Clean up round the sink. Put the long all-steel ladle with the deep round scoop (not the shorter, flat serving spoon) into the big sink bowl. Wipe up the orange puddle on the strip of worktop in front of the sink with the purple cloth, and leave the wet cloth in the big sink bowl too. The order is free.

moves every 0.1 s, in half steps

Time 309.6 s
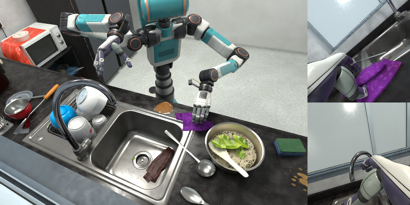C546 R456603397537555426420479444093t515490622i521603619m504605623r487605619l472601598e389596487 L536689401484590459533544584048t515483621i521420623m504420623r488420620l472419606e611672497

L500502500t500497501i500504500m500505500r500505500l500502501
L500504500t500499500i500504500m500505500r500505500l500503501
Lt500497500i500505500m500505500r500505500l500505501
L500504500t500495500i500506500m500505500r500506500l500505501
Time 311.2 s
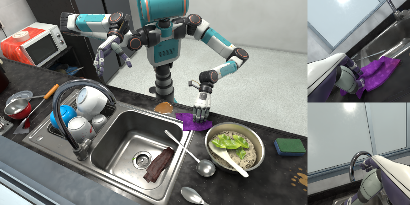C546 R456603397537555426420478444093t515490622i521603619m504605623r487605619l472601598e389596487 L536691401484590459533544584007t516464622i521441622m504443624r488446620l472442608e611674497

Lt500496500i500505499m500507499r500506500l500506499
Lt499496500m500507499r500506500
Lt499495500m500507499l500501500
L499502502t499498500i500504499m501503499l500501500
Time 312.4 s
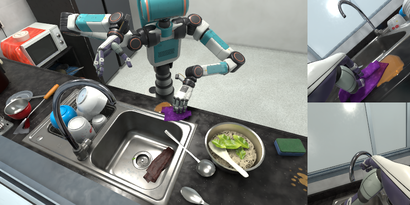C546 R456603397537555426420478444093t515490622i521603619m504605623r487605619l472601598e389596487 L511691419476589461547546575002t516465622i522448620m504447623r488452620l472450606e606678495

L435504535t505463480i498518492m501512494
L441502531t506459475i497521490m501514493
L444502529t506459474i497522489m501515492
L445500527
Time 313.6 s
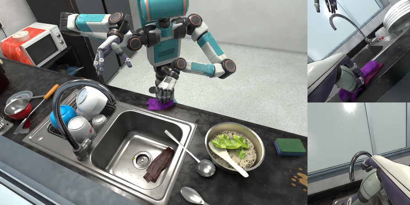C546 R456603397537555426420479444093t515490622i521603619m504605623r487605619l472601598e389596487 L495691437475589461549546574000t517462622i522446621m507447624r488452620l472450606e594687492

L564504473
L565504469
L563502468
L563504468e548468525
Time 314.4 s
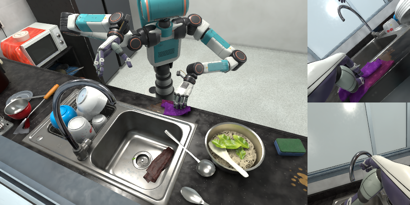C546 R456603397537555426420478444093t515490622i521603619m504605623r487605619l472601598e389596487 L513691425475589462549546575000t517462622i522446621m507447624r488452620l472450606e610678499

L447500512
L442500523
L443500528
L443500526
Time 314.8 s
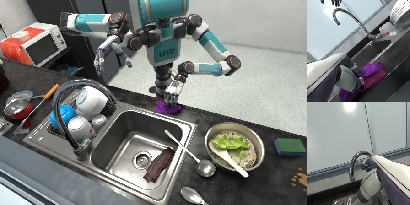C546 R456603397537555426420478444093t515490622i521603619m504605623r487605619l472601598e389596487 L502691429475589462549546574000t517462622i522446621m507447624r488452620l472450606e601683494

L440500522
L438500517e449512472
L436500512
L436500508
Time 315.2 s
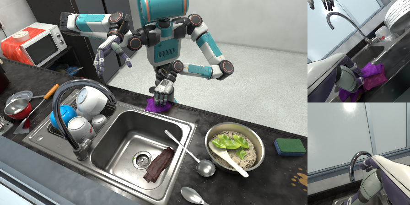C546 R456603397537555426420478444093t515490622i521603619m504605623r487605619l472601598e389596487 L489691433475589462549546574000t517462622i522446621m507447624r488452620l472450606e589686488

L441488501
L448468495
L468438484
L488412473e478440454
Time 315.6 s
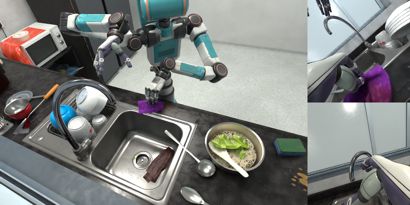C546 R456603397537555426420479444093t515490622i521603619m504605623r487605619l472601598e389596487 L478682431475589462549546575000t517462622i522446621m507447624r488453620l472450606e578684480

L497410451503498497500
L497424429509496495500
L496448413511494494500
L496468403512494492500e467432466
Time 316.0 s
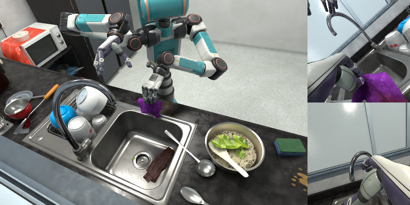C546 R456603397537555426420478444093t515490622i521603619m504605623r487605619l472601598e389596487 L477668417479592467548539578000t517462622i522446621m507447624r488453620l472450606e572669471

L496482412512494492500e478420469
L497490429509494493500e489418476
L500494459e495446487
hold
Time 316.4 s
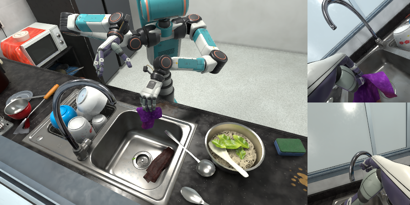C546 R456603397537555426420478444093t515490622i521603619m504605623r487605619l472601598e389596487 L477666402485595473547531583000t516462622i522447621m507447624r488453620l472450606e569654465

L503500499500500500500
hold
L500500500
hold
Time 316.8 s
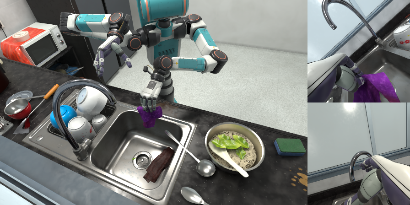C546 R456603397537555426420479444093t515490622i521603619m504605623r487605619l472601598e389596487 L477666402485595473547531583000t516462622i522447621m507447624r488453620l472450606e569653465

hold
hold
hold
hold
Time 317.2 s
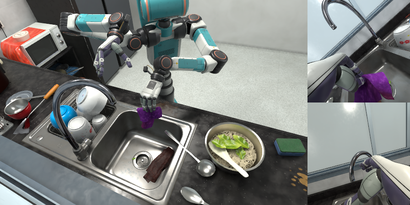C546 R456603397537555426420479444093t515490622i521603619m504605623r487605619l472601598e389596487 L477666402485595473547531583000t516462622i522447621m507447624r488453620l472450606e569654465

hold
hold
hold
hold
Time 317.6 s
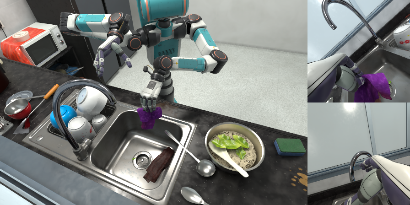C546 R456603397537555426420479444093t515490622i521603619m504605623r487605619l472601598e389596487 L477666402485595473547531583000t516462622i522447621m507447624r488453620l472450606e569654465

hold
hold
hold
hold
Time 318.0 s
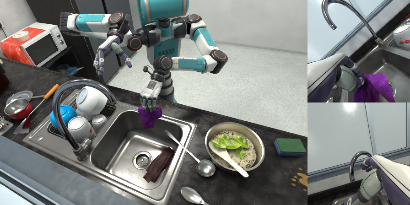C546 R456603397537555426420479444093t515490622i521603619m504605623r487605619l472601598e389596487 L477666402485595473547531583000t516462622i522447621m507447624r488453620l472450606e569654465

hold
hold
hold
hold
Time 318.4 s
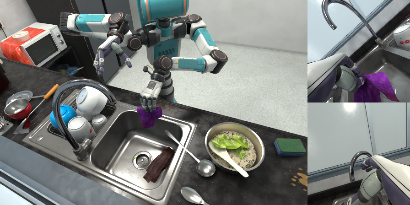C546 R456603397537555426420479444093t515490622i521603619m504605623r487605619l472601598e389596487 L477666402485595473547531583000t516462622i522447621m507447624r488453620l472450606e569654465

hold
hold
hold
hold
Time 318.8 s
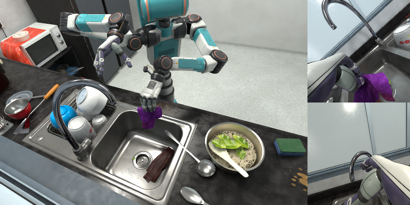C546 R456603397537555426420479444093t515490622i521603619m504605623r487605619l472601598e389596487 L477666402485595473547531583000t516462622i522447621m507447624r488453620l472450606e569654465

hold
hold
hold
L497518488508498497500e492482494
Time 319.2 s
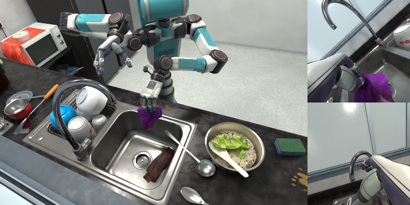C546 R456603397537555426420479444093t515490622i521603619m504605623r487605619l472601598e389596487 L477667401485595474547530583000t516462622i522447621m507447624r488453620l472450606e569654465

L493542475517496492500e480468491
L491564466521496487500e470456489
L492576464523496488500t505459474i497524488e456468490
L494584467520496489500e454500496
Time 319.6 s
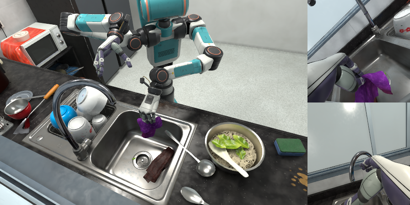C546 R456603397537555426420478444093t515490622i521603619m504605623r487605619l472601598e389596487 L476682394494599489546512588000t516462622i522447621m507447624r488453620l472450606e562646463

L495588476517498490500m499516492e455524498
L497594488514500493500e464538502
L499594493509500495500e471542503
L497592497507500494500m502516492e471540507
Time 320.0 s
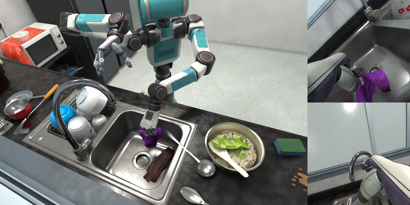C546 R456603397537555426420478444093t515490622i521603619m504605623r487605619l472601598e389596487 L475703392499600499546501589000t516463623i522447620m503448624r488453620l472450606e554653463

L497592497509500495500t506458473e468540508
L499582497506500496500
L500570500
L500556500500500500500
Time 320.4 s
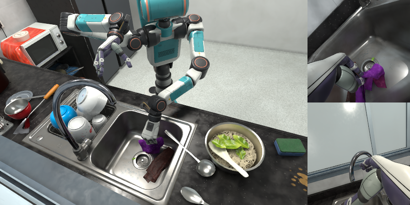C546 R456603397537556426420479444093t515490622i521603619m504605623r487605619l472601598e389596487 L475720391502600503546497589000t516463623i522448620m503448624r488453620l472450606e548662465

L500544500t506458474
L500524500t503470484i498514494m502507496r499493501l499494501
L499508502t500494495i499495500m501489500r499483501l498485502
Lt499512499i499485502m501481499r499475501l499480502
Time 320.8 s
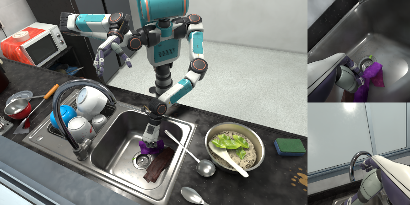C546 R456603397537555426420478444093t515490622i521603619m504605623r487605619l472601598e389596487 L475725391502600503546497589004t516462621i521444621m504442624r487442621l470441608e546665466

Lt499517500i500481502r500483499l501484501
Lt499519501i500482501m500487498r501492499l501489500
Lt500508501i500492501m500495500r501497498l502494499
Li500498500m500498500
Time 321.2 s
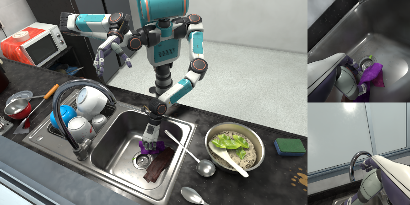C546 R456603397537555426420479444093t515490622i521603619m504605623r487605619l472601598e389596487 L475725391502600503546497589038t515479622i521426623m504427623r487428620l472426608e546665466

Lt500499500
Lt500499500i500501500r500499500l500499500
hold
hold
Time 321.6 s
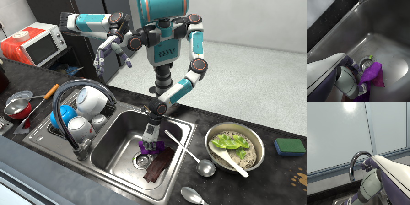C546 R456603397537555426420479444093t515490622i521603619m504605623r487605619l472601598e389596487 L475725391502600503546497589036t515478622i521427623m504427623r488427619l473425608e546665466

L504472502
L508442506
L512416507e533456488
L514404508e534446486
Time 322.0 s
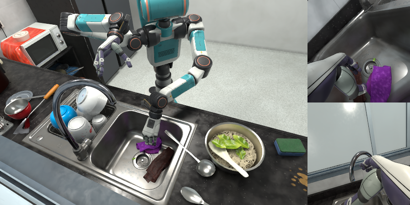C546 R456603397537555426420479444093t515490622i521603619m504605623r487605619l472601598e389596487 L477711392501600502546497589036t515478622i521427623m504427623r488427619l472425608e551660465

L513398510
L515396511e528434490
L516394509e525422493
L518396510e523422497
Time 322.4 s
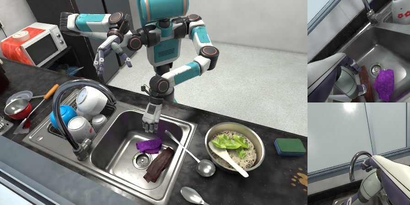C546 R456603397537555426420478444093t515490622i521603619m504605623r487605619l472601598e389596487 L480688394502600502546497589036t515478622i521427623m504427623r488427619l472425608e558645463

L528402512500498500500e532430501
L540408513497498501500t500501500r500499500l500499500e550426510
L563424516492496503500e572440515
L581440519490494504500i500499500m500499500r500498500l500498500e590462523
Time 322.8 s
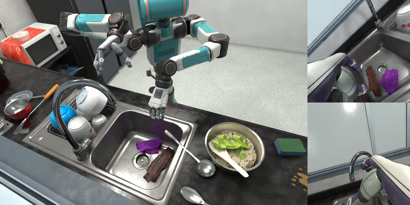C546 R456603397537555426420479444093t515490622i521603619m504605623r487605619l472601598e389596487 L491670398500600498544502590037t515478622i521427623m504427623r488426619l472424608e569630465

L595466521490492504500t500501500r500499500l500499500
L600478521487492505500t500501500i500498500m500498500r500499500l500499500
L602488522487492505500t500502500r500499500l500499500
L604490520485492505500e599504553
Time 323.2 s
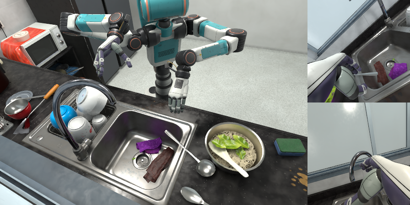C546 R456603397537555426420479444093t515490622i521603619m504605623r487605619l472601598e389596487 L510666401497599489538512592039t515479622i521425623m504425623r487425619l472423607e591629473

L604490520485492505500i500499500m500499500r500498500l500498500
L604488522487490505500t500501500i500499500m500499500
L602490522487490505500t500502500i500498500m500498500r500498500l500498500
L602490522487492505500t500501500m500499500r500499500
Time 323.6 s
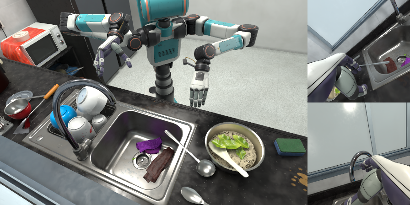C546 R456603397537556426420479444093t515490622i521603619m504605623r487605619l472601598e389596487 L536663406494597475530525592043t515481622i521424623m504423623r487423619l472421607e611632487

L602490522487492505500t500502500i500498500m500498500r500499500l500498500e571512578
L602490520485492505500m500499500r500499500l500499500e565510582
L602490520485492505500t500502500i500498500m500498500r500498500l500499500e556512583
L602490522487490505500i500499500m500499500l500499500
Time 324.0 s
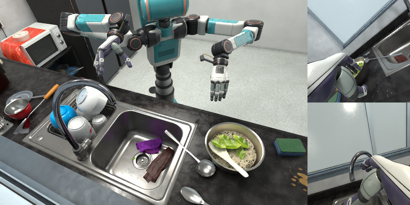C546 R456603397537555426420479444093t515490622i521603619m504605623r487605619l472601598e389596487 L558661411492593464523537590046t515483622i521422623m504422623r487421619l472420607e625635505

L602490522487490505500t500502500i500498500m500498500r500498500l500498500
L598492520487492505500i500499500m500499500
L582492517488494503500i500499500m500499500
L560494512490496502500i500499500r500499500
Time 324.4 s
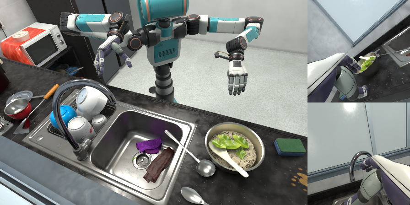C546 R456603397537555426420479444093t515490622i521603619m504605623r487605619l472601598e389596487 L578659415492589455517546587049t514484622i521421623m504420623r487420619l472418606e633639523

L530496506
hold
L500500500500498500500
hold
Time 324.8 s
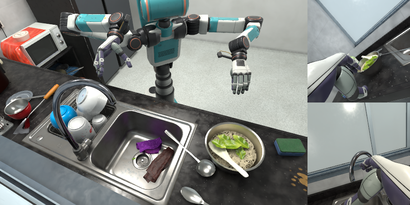C546 R456603397537555426420479444093t515490622i521603619m504605623r487605619l472601598e389596487 L580659415492588453516547587049t514484622i521420623m504420623r487419619l472418606e634639527

hold
hold
Rr500499500
Ri501500500m501500500r500482503l500494503
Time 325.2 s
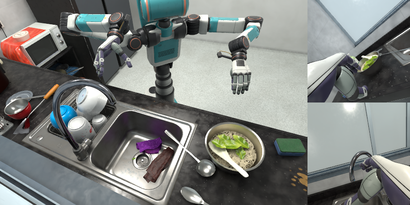C546 R456603397537555426420479444093t515490622i521603619m504605623r487605619l472601598e389596487 L580659415492588453516547587049t514484622i521420623m504420623r487419619l472418606e634639526

Ri502500500m502500500r501452496l501474507
Rr502438475l507445495
Rr503447462l509441475
Ri501500500r503471463l508459467
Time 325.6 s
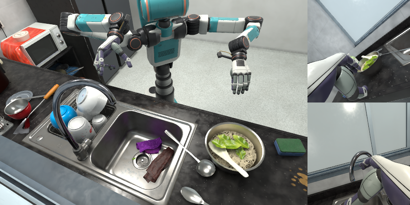C546 R456603397537555426420479444093t515490622i523603619m506605623r490537593l478541590e389596487 L580659415492588454516547587049t514484622i521420623m504420623r487419619l472418606e634639526

Rr501491483l504484477
Rr501498495l503496489
Rr500499497l502498495
R497500501r501499495l501499497
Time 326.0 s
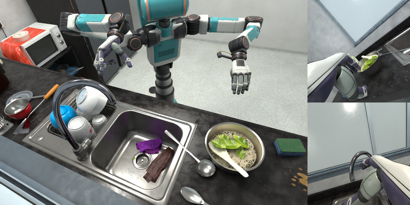C546 R456603397537555426420478444093t515490622i524603619m506605623r491532581l482532572e389596487 L580659415492588454516547587049t514484622i521420623m504420623r487419619l472418606e634639526

R491502501501502498500
R482504501502504496500r500500498
R474506500502506496500r500500499e489512511
R465510500502506496500e487514514
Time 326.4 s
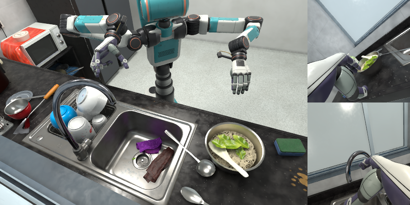C546 R452604397536555425418481446093t515490622i524603619m506605623r491532579l482532570e387598488 L580659415492588454516547587049t514484622i521420623m504420623r487419619l472418606e634639526

R460512502503508493500e483522514
R455518503504510491500e482528512
R452524501506510492500e480534511
R454528502507508490500e480538511
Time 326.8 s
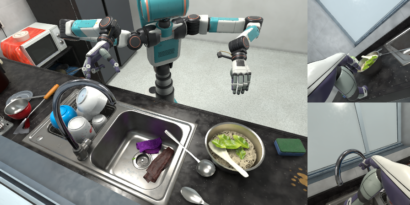C546 R443608397535556425414487451093t515490622i524603619m506605623r491532579l482532570e383604491 L580659415492588454516547587049t514484622i521420623m504420623r487419619l472418606e634639526

R455534503507508488500e482542507
R459540500509508489500e481546505
R466544499510506487500e485548500
R477548499510504487500e487552495
